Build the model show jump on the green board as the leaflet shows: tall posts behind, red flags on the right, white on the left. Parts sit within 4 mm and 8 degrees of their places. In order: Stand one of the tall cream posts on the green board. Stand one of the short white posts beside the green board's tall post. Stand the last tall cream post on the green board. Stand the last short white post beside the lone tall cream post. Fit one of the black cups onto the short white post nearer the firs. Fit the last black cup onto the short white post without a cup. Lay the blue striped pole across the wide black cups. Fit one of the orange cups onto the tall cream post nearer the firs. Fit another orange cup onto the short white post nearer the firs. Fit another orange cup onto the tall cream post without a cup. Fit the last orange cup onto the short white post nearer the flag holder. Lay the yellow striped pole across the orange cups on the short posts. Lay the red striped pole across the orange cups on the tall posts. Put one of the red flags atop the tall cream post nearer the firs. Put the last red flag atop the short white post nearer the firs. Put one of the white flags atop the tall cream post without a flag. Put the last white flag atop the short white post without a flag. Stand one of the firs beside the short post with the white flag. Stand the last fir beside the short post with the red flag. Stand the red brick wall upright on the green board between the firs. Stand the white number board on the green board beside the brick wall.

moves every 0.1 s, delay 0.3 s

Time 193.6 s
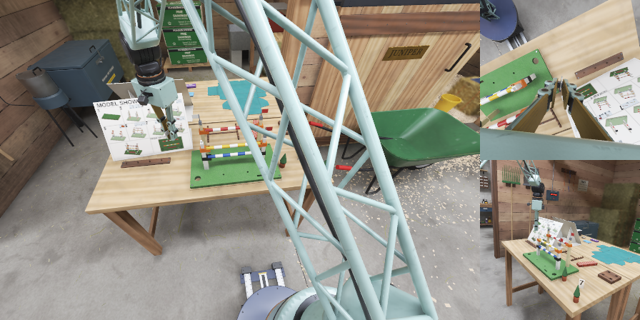C548 R429628403499600501415499552013e489475325

R533487494499531499500
R535490494499530499500
R537492494499528499500
R534499494499523499500
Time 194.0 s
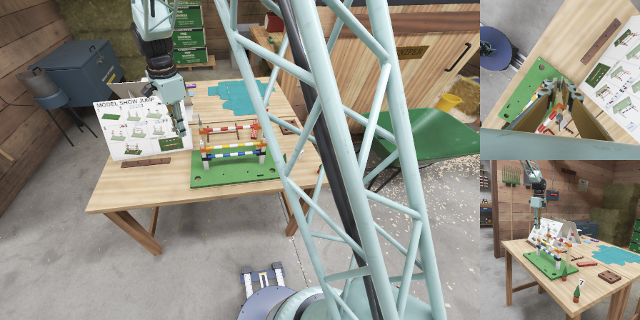C548 R443622401499600501452499588013e498468321

R527507495500515499500
R516514497500508498500
R507515499
R502511500
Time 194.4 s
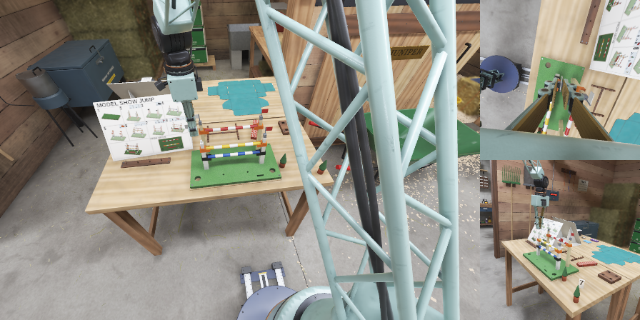C548 R457621398498600501484499599013e506464319

hold
hold
hold
R499501500
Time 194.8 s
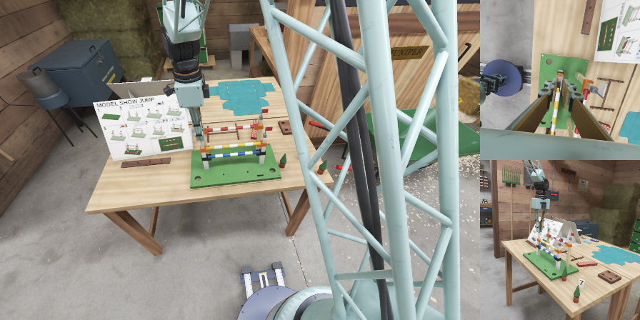C548 R459626398500600500487500599013e505465320

R499502500
R500503500
R500504500
R500505500
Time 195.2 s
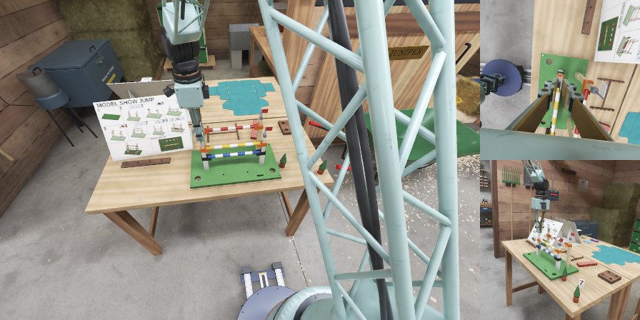C548 R459626398500600500487500599013e505465321

R500506500
R500508500
R500510500
R500507500
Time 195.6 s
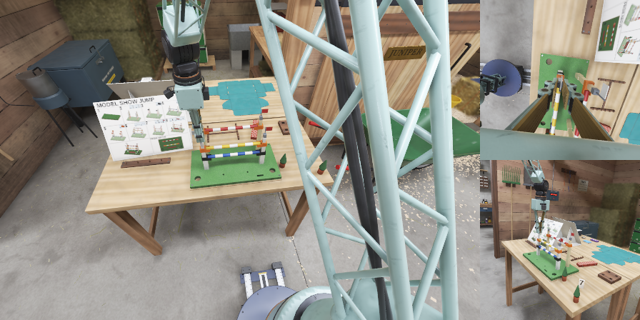C548 R459628398500600500487500599013e504466322

hold
hold
R500502500500500500517
hold
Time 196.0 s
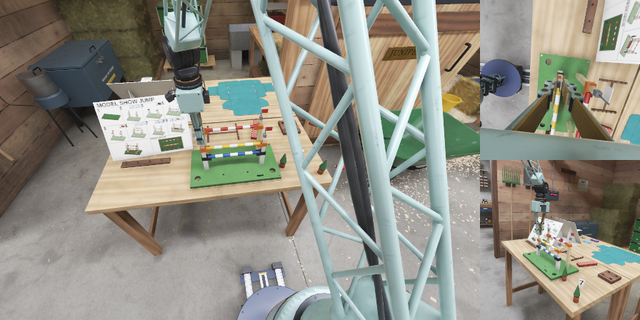C548 R459631398500600500487500599013e504467323

hold
R500500500
hold
hold
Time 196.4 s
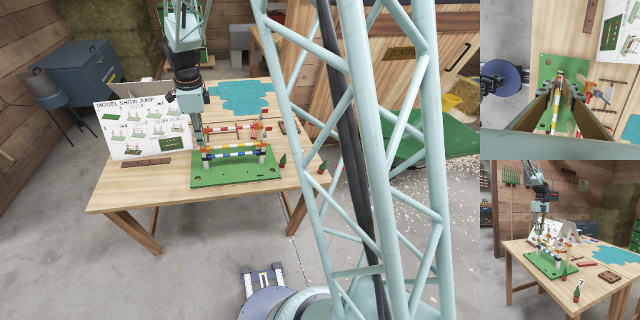C548 R459631398500600500487500599030e504467323

R500496500
R500488500
R500480500
R500476500
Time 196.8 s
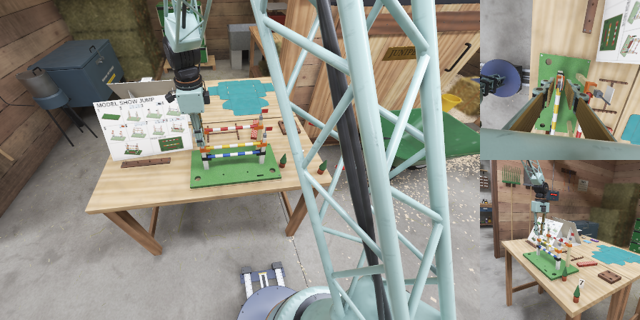C548 R459630398500600500487500599030e504467322

R501473500
R502470500
R510470499
R524477497
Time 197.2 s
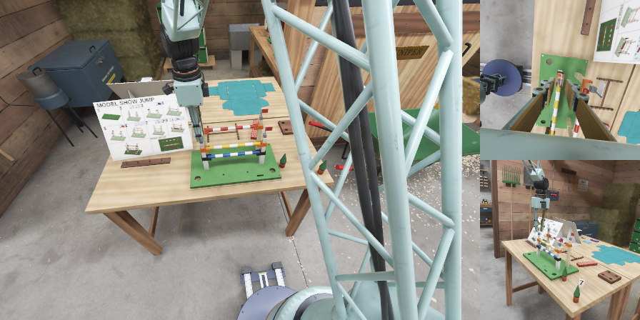C548 R459619398500600501487499599030e507463318

R539485494499499500500
R551494488500498499500
R557501483500497498500
R558506479500497498500
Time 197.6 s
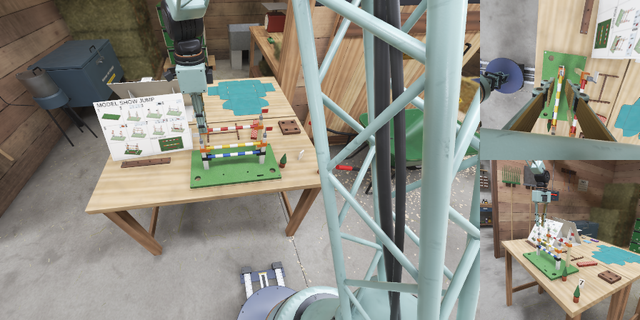C548 R471610396499600501486499599030e514457312

R558509478500497498506
R557511477500497497500
R557513477500497496510
R558515479500497496500
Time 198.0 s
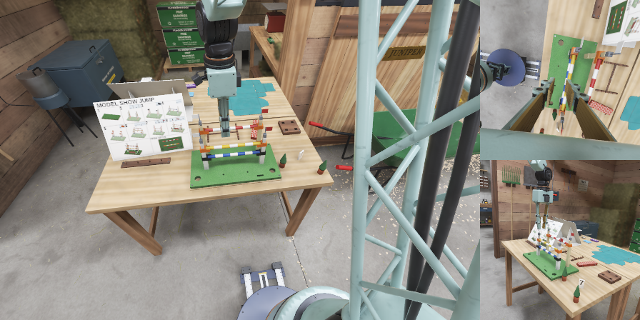C548 R495613387500600502481498598033e527451305

R559517482499496496504
R559518487499496496500
R559519494500496496505
R560520499500496496500
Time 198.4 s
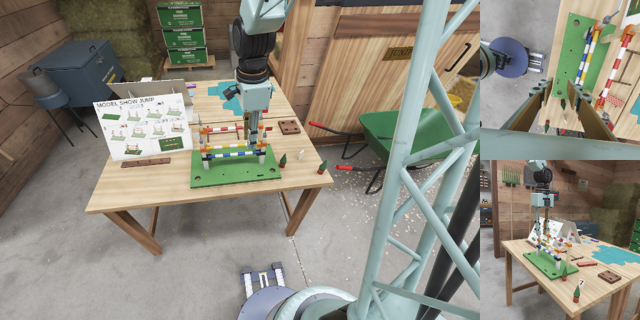C548 R519620379502600503476498597044e537448301

R560520505500496495504
R558521511500496495500
R557521515500497495504
R557522517501497496500
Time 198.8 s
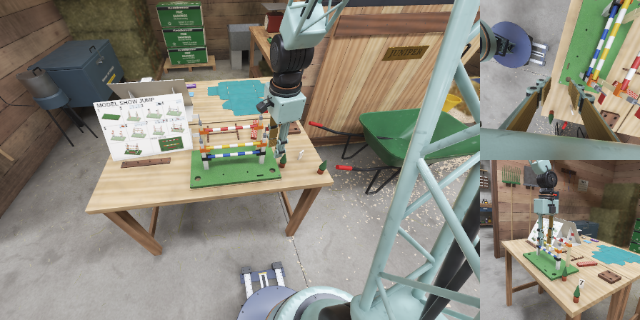C548 R541627379504600503471498596054e546449305

R557522519501497496500
R557523519501497495500
R556524519501497495500
R556525516501497496500
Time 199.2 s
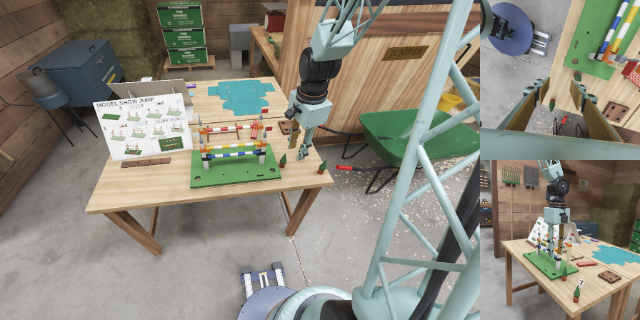C548 R565635386506600503466499594058e557454316

R554525513502498496500
R548525509502498496500
R537522505
R526518502
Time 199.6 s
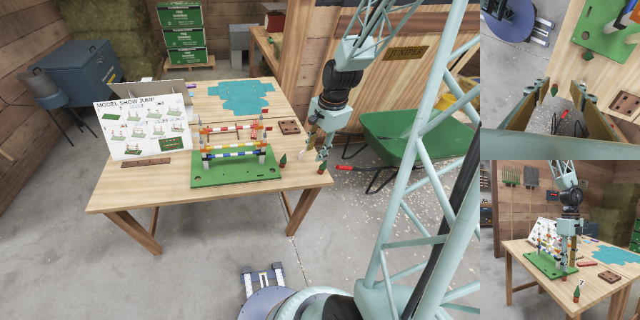C548 R588646392508600504463500593058e570462327

R514512501
hold
R501501501
R500500501500500499500
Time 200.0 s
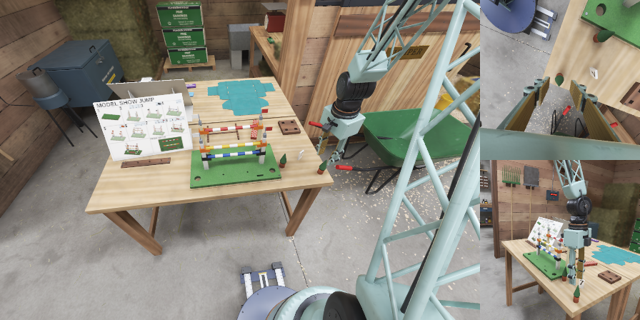C548 R600653393510599505462499592058e577466333

hold
hold
R501508501
R503518502
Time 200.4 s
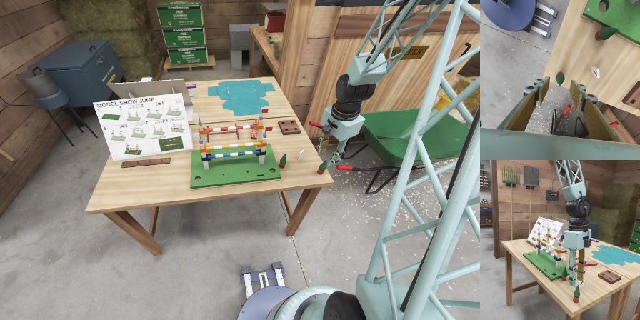C548 R600654393511599505461500592058e577467333

R504528502
R504532502
R504530502
R503526501
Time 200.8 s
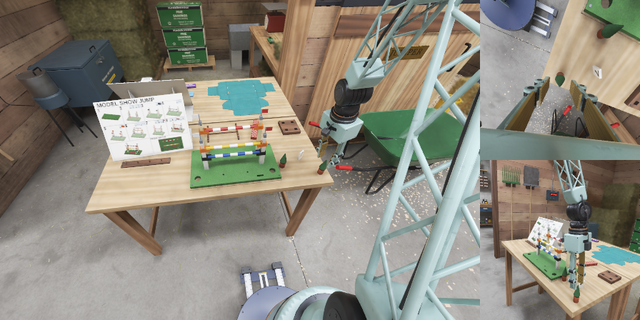C548 R601660394511599504462500592058e579471339

R502518500
R501513501501500500470
hold
R500502500
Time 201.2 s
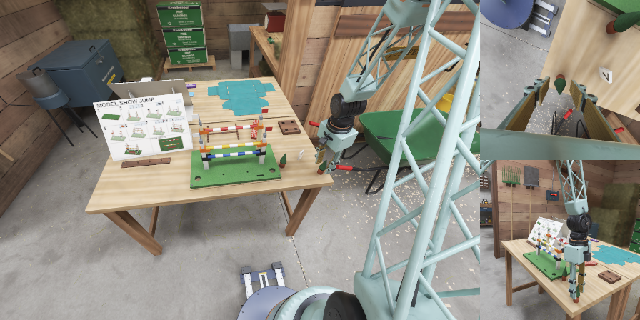C548 R602672395511599505462500592058e582479347

hold
hold
hold
R500498500
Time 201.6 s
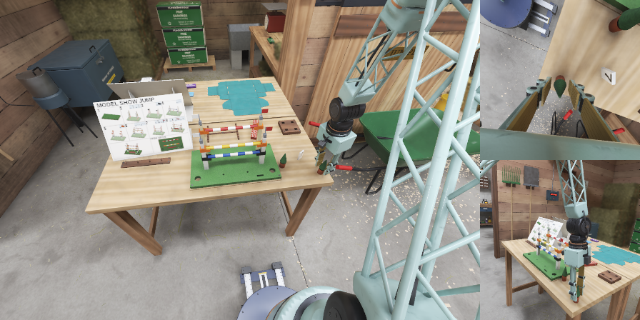C548 R602673395511599505462499592032e582480348

R500492499
R499484497500500500494
R494477490
R486473483
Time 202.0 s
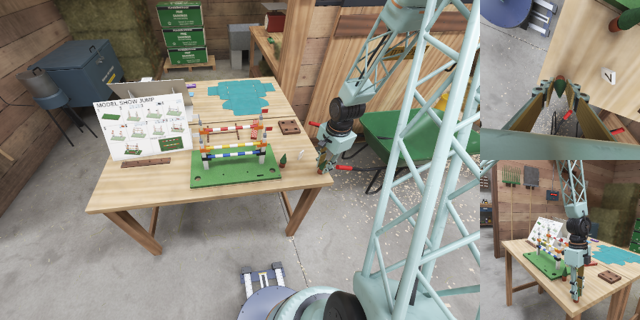C548 R602672395511599505462499592032e582479347

R470471478
R456472477
R445476480
R440480483
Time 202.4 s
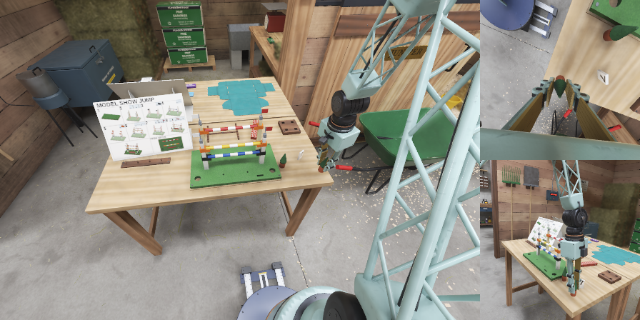C548 R596661389511599506462498592032e576469337

R437485486
R436488486
R435491488
R434493489
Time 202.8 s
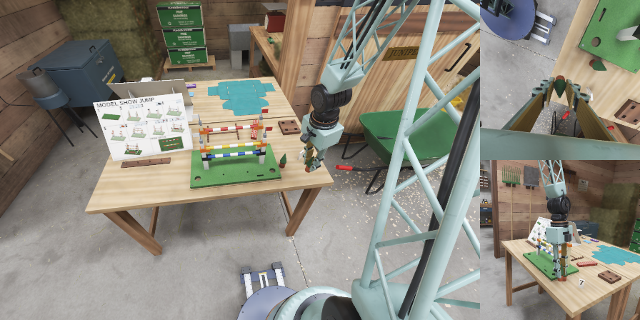C548 R569651380513599506462499592032e559461327

R434495491
R434495492
R434497493
R433498494
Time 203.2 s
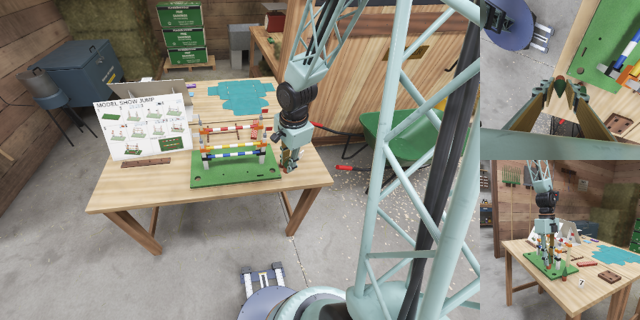C548 R545648377513599506462499592032e541458322

R432500495
R433501496
R433503497
R433504499
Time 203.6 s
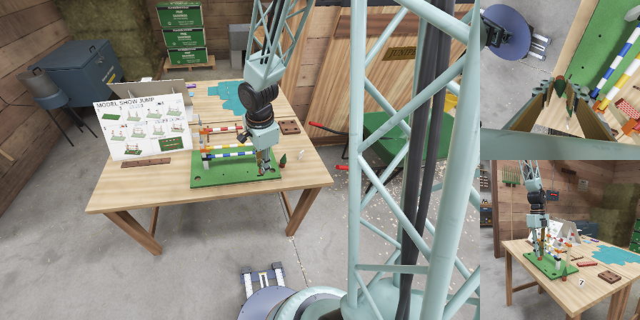C548 R514647374513599506462500592032e525458318

R433506500
R433507501
R434510503
R435514506
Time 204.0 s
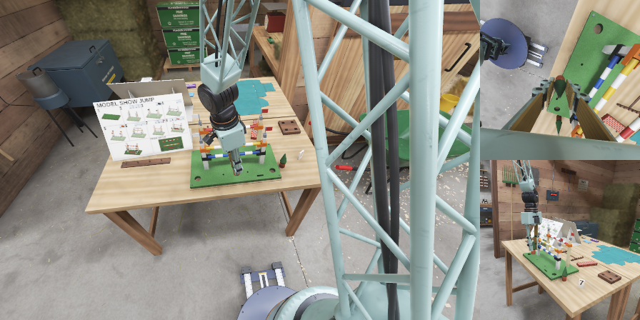C548 R486648373513599505462500592032e509462317

R437519510
R442523513
R456527516
R471528517
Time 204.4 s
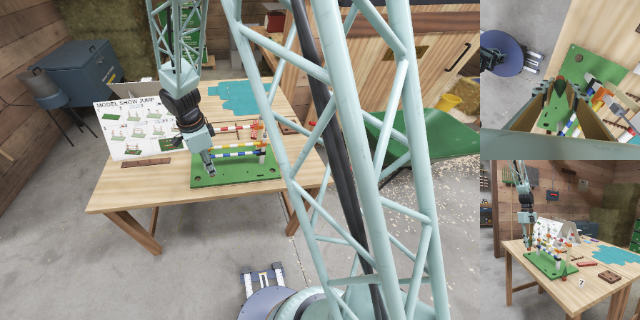C548 R460654376513599504462501592032e492471320

R486523513
R495516506
R500509502
hold
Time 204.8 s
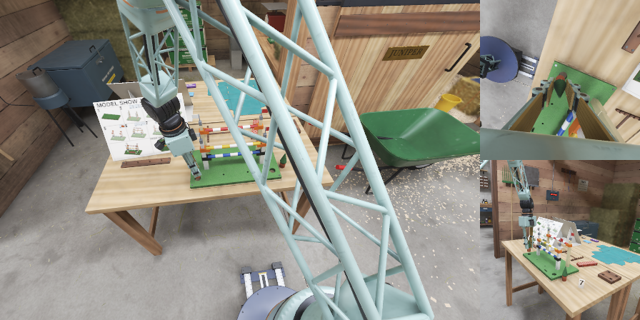C548 R449664381512599504462501592032e481481327

hold
hold
R500501500
R500502500
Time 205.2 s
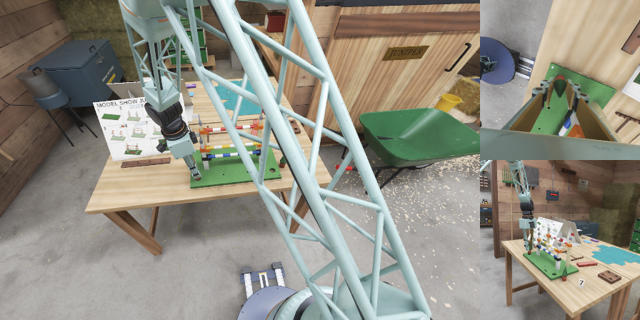C548 R449665382510599505462499592032e481482328

R500503500
R500504500
R500505500
R500506500
R500507500
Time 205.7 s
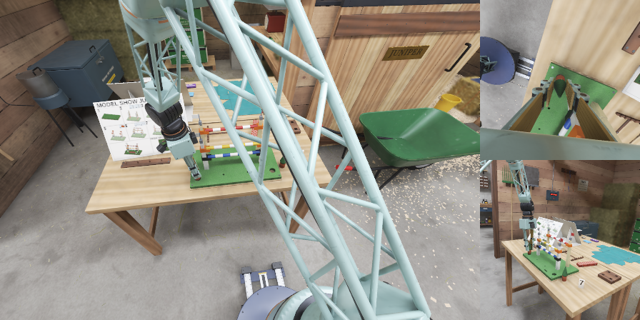C548 R449666382511599505462499592032e480483329

R500508500
R500509500
R500508500
R500505500
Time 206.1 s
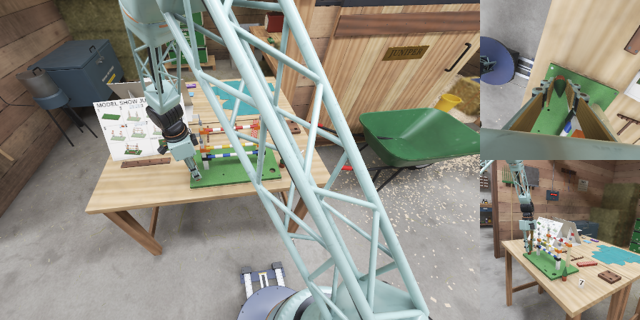C548 R449670382511599505462500592032e479485330

hold
hold
R500500500500500500520
hold
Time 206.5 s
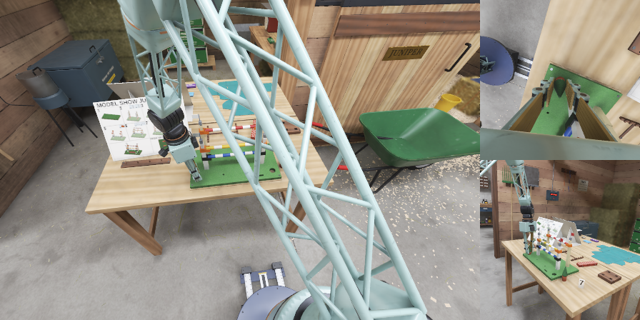C548 R449672382511599505462499592032e478486331

hold
hold
R500499500
R499492500
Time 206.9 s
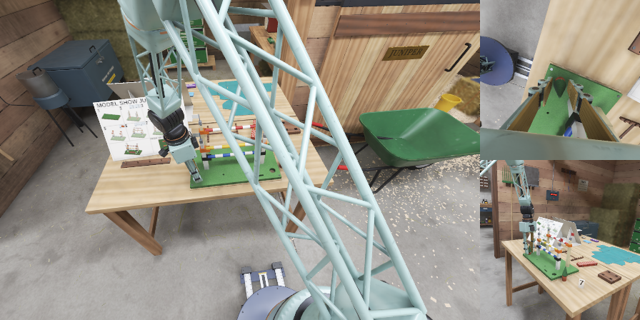C548 R449672382511599505462500592052e478486331

R498484499
R498477499
R498475498
R497468499
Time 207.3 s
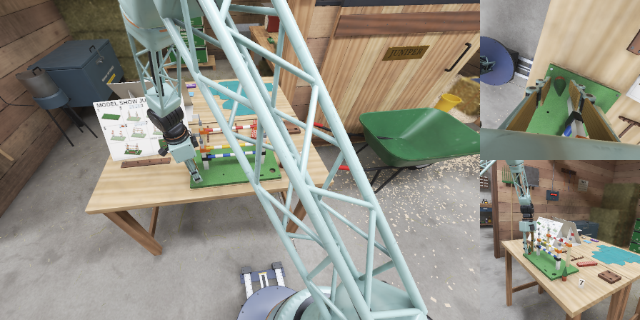C548 R449668381510599505462499592052e479484330

R496462498
R495451498
R496443498
R501438499499502500500
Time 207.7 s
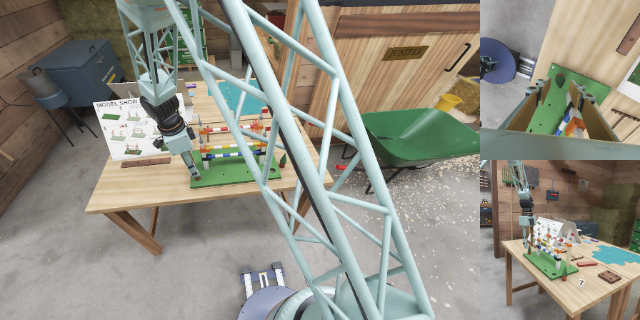C548 R447653381510599505462499592052e484476323

R506438501499504501500
R515439504499504501500
R522441508499504502500
R530447514499505502500
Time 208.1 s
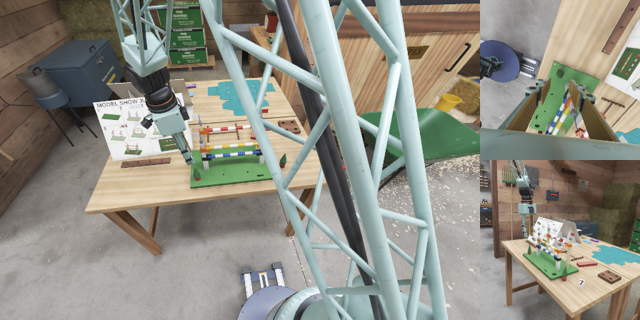C548 R449627381509599505465498593052e494464311

R537454521499506502500
R543463527499506502500
R547470532499506502503
R550478535500507501500
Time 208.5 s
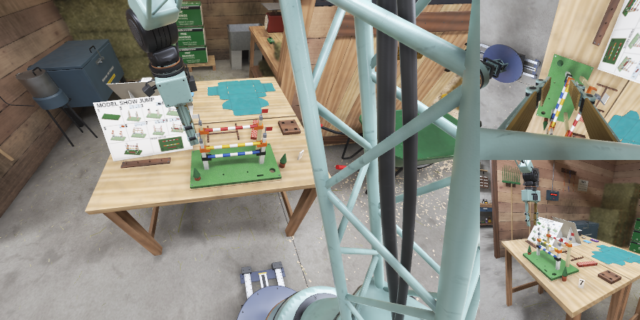C548 R462606387505600505471497596052e510454303

R551484536500507501500
R555492532500507502500
R558498528500507502500
R561504520501507502500
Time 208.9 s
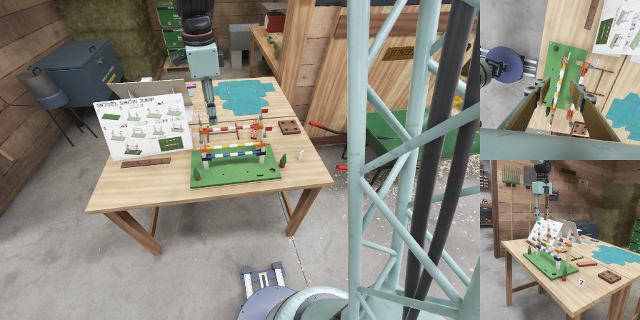C548 R483597401501600503481497598055e522452305

R561508513501507501500
R563513504500507501500
R561518498500506501500
R560523493500506501500
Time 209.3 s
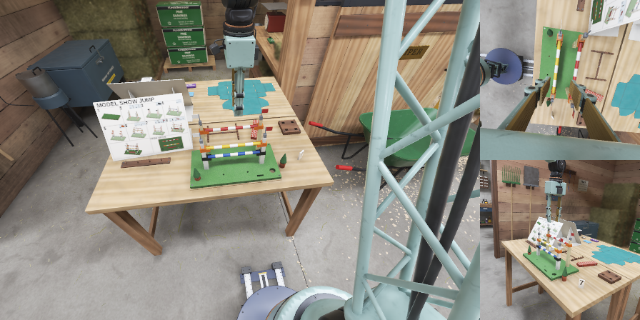C548 R505598408497600503490497599055e535452309

R558526489500507501503
R555531489500507501500
R552536491499506501500
R549542494499505501500
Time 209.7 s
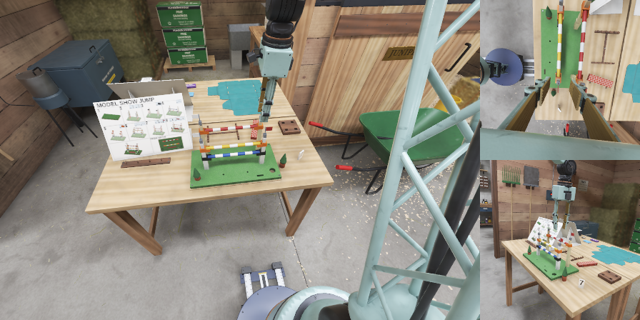C548 R530607406492600502499498600055e546451311

R543547497499505500500
R535553500499505500500
R527556502499504500500
R518556503500503499500
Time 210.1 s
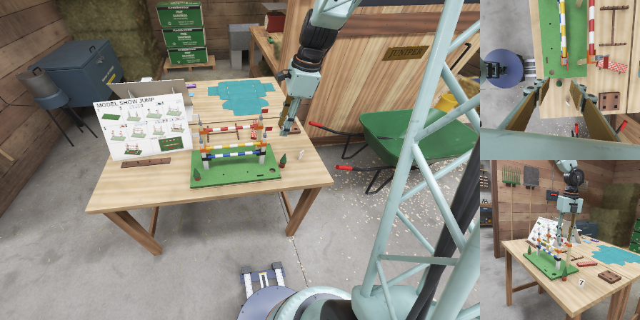C548 R552626404488599502508499600058e557456319

R509550503501503499500
R502538501
R500526500
R498512500
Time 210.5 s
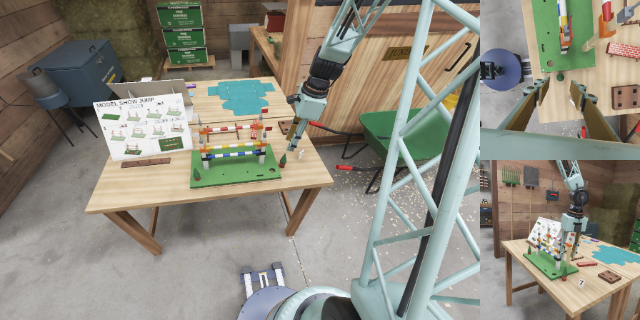C548 R559646405487599501512500599058e564466335

hold
hold
hold
R499509500
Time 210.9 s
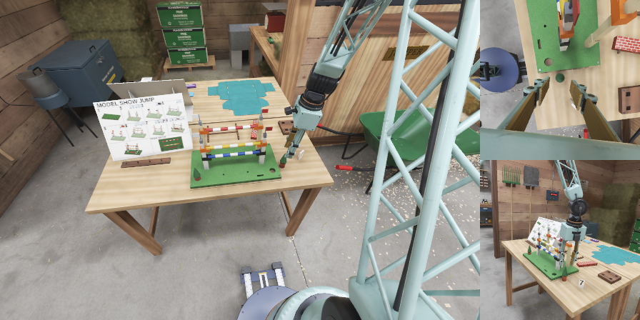C548 R559653405487599502513500599058e563470340

R497519500
R496529500
R496533500
R496531500500500500500
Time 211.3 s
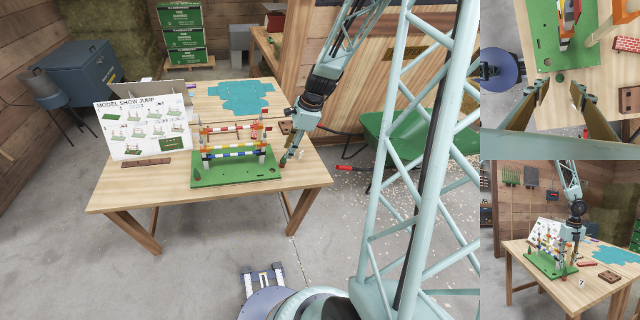C548 R558658405488599502513500599058e563472342

R497526501
R498518500
R499513500
hold
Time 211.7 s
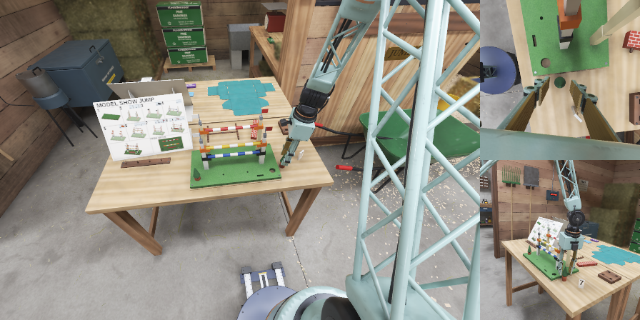C548 R556669405488599501513500599058e563480352

R499502500
hold
R500500500500500500470
R500500500
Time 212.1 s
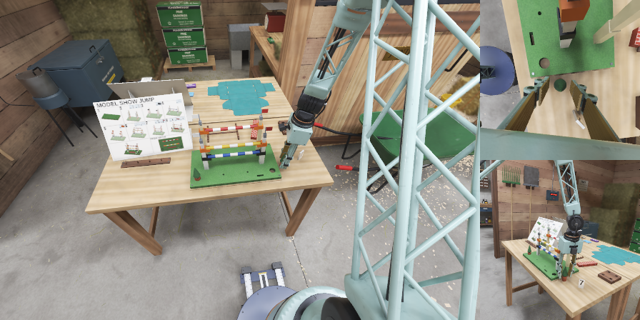C548 R556673405488599502513500599058e563482354

hold
hold
hold
hold
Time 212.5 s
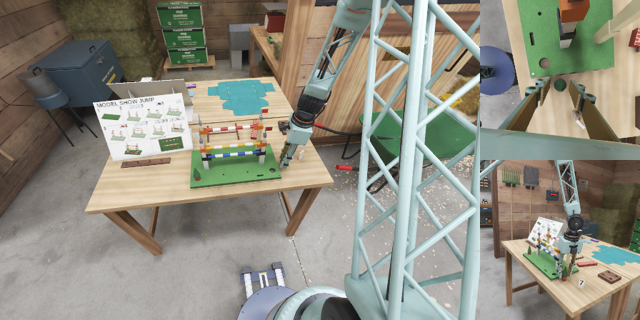C548 R556673405488599502513500599033e563482354

R500499500
R500492500500500500494
R499484500
R495474496
R489470492
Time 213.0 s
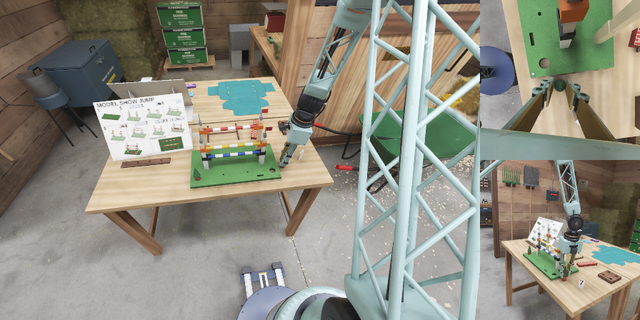C548 R556671405488599502513500599032e563481353

R479475484
R471486478
R471501478
R477511482
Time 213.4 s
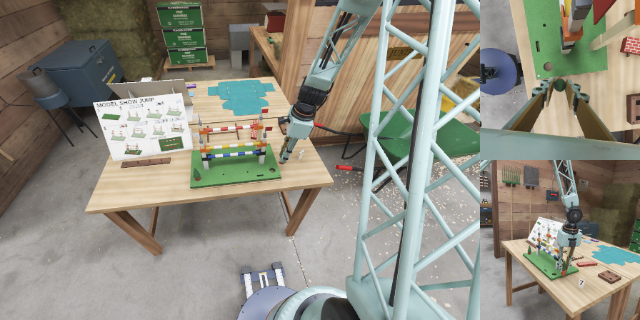C548 R551661402488599502513499599032e559473344

R487516490
R496514496
R500507500
hold
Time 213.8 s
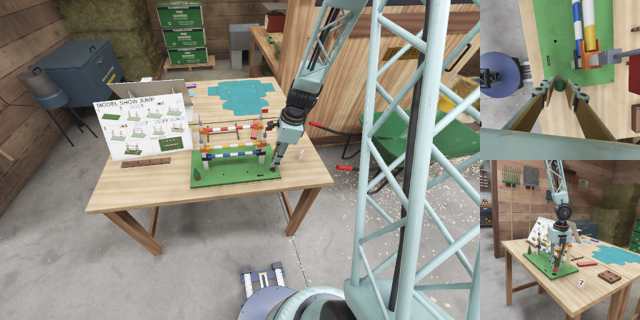C548 R542664394489599502513499599032e552472343

R500500500
hold
hold
hold
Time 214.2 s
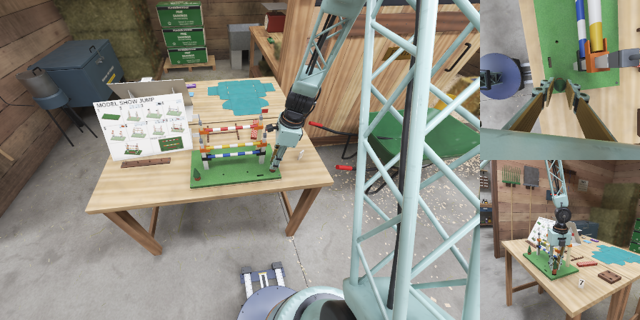C548 R542666394488599502513500599032e553474345

R501501500
R501502500
R500503500
R500504500
R500505500
R500506500
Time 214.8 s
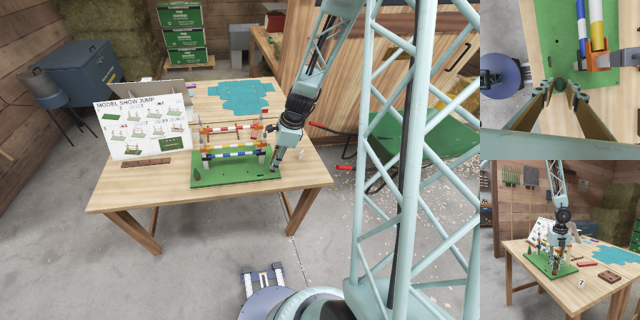C548 R542666394488599502513500599032e553474346

R500507500
R500508500
R500508500
R500508500
